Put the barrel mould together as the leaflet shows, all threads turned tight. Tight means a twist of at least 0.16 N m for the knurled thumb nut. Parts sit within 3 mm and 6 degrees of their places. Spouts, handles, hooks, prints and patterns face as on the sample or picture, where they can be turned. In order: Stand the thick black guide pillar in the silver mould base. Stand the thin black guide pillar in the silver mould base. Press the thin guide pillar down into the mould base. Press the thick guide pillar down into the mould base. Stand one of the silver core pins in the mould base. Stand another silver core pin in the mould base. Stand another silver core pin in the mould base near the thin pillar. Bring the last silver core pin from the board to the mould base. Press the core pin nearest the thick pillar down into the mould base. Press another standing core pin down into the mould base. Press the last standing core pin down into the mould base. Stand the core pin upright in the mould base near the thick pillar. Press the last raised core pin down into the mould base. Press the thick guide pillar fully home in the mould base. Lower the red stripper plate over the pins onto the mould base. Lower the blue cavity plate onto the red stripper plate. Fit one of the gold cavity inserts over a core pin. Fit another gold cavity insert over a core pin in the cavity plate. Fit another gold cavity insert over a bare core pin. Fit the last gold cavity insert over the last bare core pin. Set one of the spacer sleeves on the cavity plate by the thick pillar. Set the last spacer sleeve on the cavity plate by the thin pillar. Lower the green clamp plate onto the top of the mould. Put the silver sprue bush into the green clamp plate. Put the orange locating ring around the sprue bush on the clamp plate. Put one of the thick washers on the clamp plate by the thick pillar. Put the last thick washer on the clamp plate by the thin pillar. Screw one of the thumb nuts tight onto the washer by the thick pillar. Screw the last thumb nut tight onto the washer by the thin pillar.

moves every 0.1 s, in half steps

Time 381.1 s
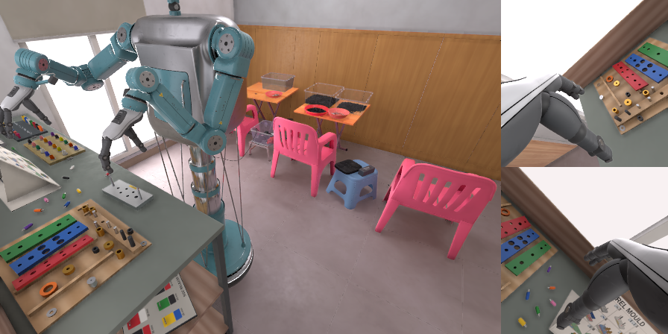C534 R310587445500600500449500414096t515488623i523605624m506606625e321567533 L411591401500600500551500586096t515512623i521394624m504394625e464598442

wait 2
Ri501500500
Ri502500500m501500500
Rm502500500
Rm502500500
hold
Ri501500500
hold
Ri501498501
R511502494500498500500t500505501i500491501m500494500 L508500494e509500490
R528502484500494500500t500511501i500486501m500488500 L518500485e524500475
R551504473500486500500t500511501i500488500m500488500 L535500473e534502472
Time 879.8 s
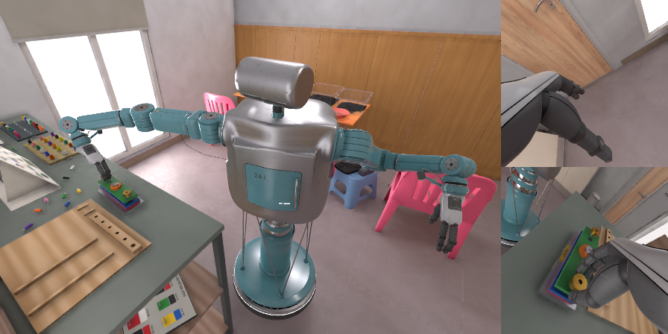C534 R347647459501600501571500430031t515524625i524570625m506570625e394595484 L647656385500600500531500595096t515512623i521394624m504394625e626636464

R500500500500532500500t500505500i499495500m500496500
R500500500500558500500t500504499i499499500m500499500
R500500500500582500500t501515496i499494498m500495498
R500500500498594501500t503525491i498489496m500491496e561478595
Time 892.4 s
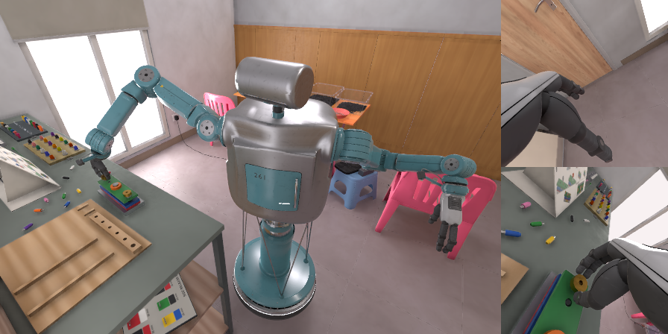C534 R346647458501600501427500568030t508524623i525568624m507571625e405561489 L647656385500600500531500595096t515512623i521394624m504394625e626636464

Rt508496501i499504501
Rt505499501
Rm499500500
R500500500500498500500t501501500
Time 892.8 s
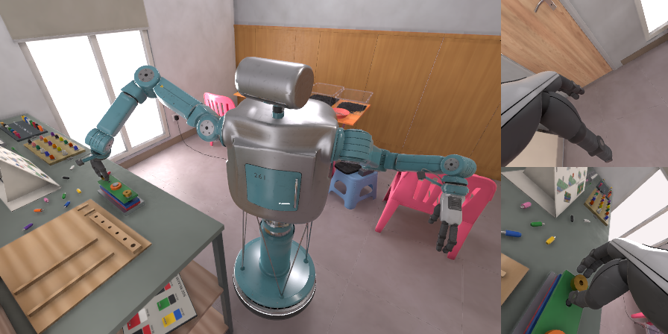C534 R346647458501600501427500568034t514522625i524571625m507572625e405562489 L647656385500600500531500595096t515512623i521394624m504394625e626636464

R500500500500494500500
R500500500500484500500
R500498500498470501500
R500498500497438500500
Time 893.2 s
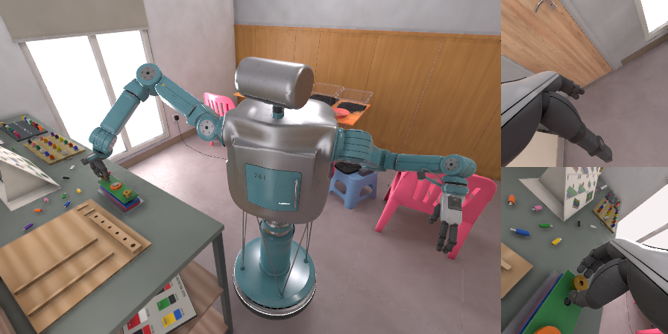C534 R346647458500600500416500554034t515522624i524571625m506572625e407560490 L647656385500600500531500595096t515512623i521394624m504394625e626636464

R501500502499410498500
R501500502499396498500
R503500500500404500500
R500498500498442501500
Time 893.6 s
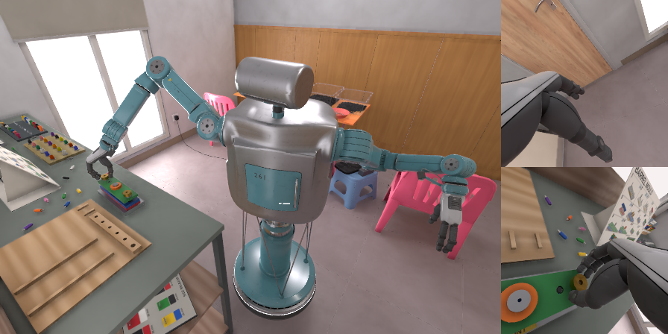C534 R347647458501600501400501494034t515522624i524571625m506572625e415555497 L647656385500600500531500595096t515512623i521394624m504394625e626636464

R500498500498480501500
hold
hold
R499500498500504500500t500503500i500497500m500497500
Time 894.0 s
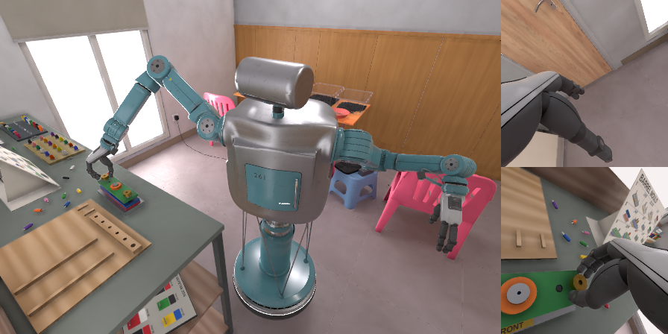C534 R347647458500600500401500486034t515522624i524571625m506572625e416555498 L647656385500600500531500595096t515512623i521394624m504394625e626636464

R499500498500508500500t500505500i500495500m500495500
R500500500500518500500i500495500
R500500500500528500500t500499500i500495500m500495500
R499500498500536500500t500499500i500496500m500495500
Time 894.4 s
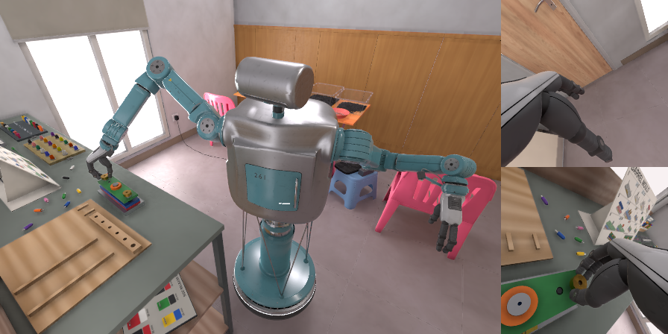C534 R347647458500600500400500498026t515525625i524566625m506567625e415556498 L647656385500600500531500595096t515512623i521394624m504394625e626636464

R499500498502538499500t501507498i499497499m500498499
R500502500502540499500t502521495i498493498m500494497
R501502502500540500500t504532489i498488496m499488494
R500500503501540502500t504529490i498488496
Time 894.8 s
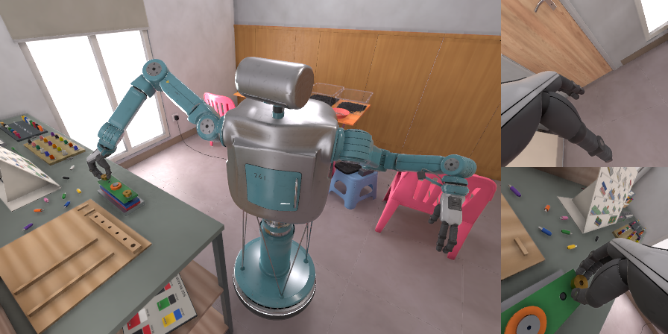C534 R347647458501600500404501527022t513528624i524563625m506566625e412557495 L647656385500600500531500595096t515512623i521394624m504394625e626636464

R498500501501542502500t506529489m499486494
R498500501500542500500t507529488i498487495m500485493
R498500504500542500500t509529489
R498500504502540499500t511529489
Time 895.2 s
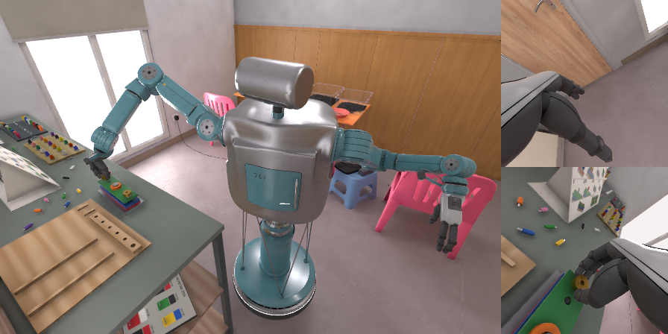C534 R346647458500600500416500554020t508529623i525561624m507566625e408560492 L647656385500600500531500595096t515512623i521394624m504394625e626636464

R500500503502538499500
R501500504500526500500t515529489i497491497m498484493
hold
Rt518528490i497492497
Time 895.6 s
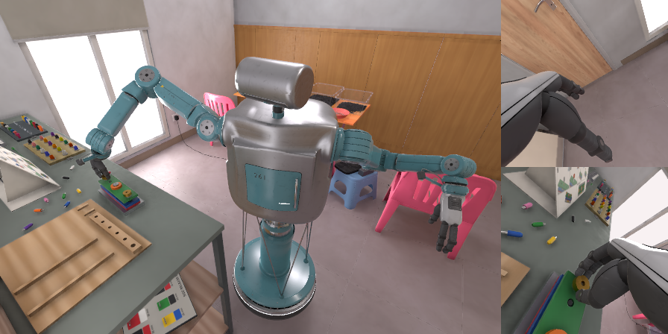C534 R346647458500600500426500568019t505529623i524560624m507567625e405562490 L647656385500600500531500595096t515512623i521394624m504394625e626636464

Rt519527490
Rt514521494i498494498m499488496
R500498503502496499500t505507499i499498500m500496499
R500496503502492499500t500499500i500501500m500501500
R501498502500488500500t500499500i500501500m500501500
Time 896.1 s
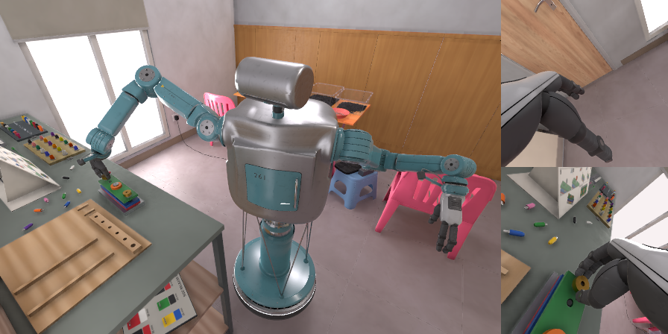C534 R346647458501600501424500565021t504528623i524561625m507568625e406561490 L647656385500600500531500595096t515512623i521394624m504394625e626636464

R501498502500484500500t501499500i500502500m500502500
R501498502500484500500t501498500i500503500m500502500
R498498501500488500500t503494500i500507500m500505500
R498496501500492500500t507487501i500515501m500511500
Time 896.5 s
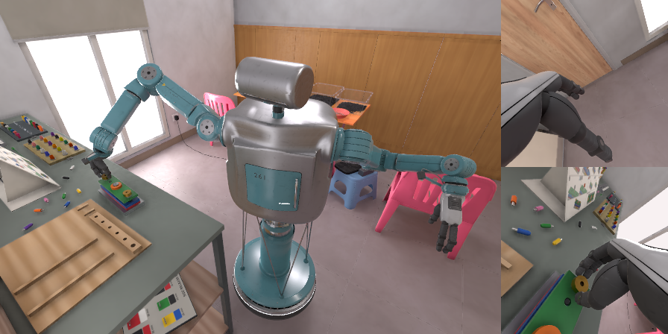C534 R346647458501600501418500557027t505525623i524564624m507571625e407560491 L647656385500600500531500595096t515512623i521394624m504394625e626636464

R500494500t508485501i500520501m499515500
R502478499t507483501i500520501m499518500
R501460502500498500500t504483500i499518500m499518500
R505450506500488500500t502482500i499516500m500518500
